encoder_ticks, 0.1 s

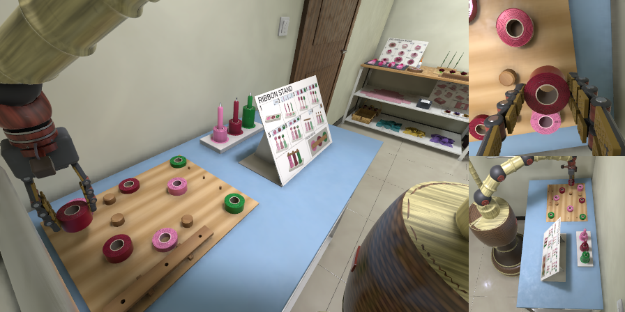R joints -25 51 22 48 0 58 39, 745 327 884, 1 0 -100, 25 97 0, 56. Torso joints 244. Base. Camera 288 417 1262, 44 -70 -55, -83 -56 5
1768,2626,2295,2597,2044,2712,2492,56,244,0,0,2048

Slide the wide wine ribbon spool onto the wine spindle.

1804,2571,2305,2639,2045,2721,2456,46,244,0,0,2048
